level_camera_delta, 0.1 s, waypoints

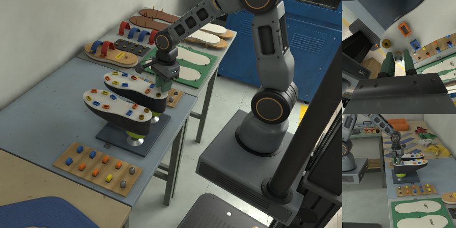R 41 662 927, 1 100 0, -63 1 78, 24. Base. Camera 830, 7 65 76, 99 -10 0

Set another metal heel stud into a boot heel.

R500482501500498500500 B500500500
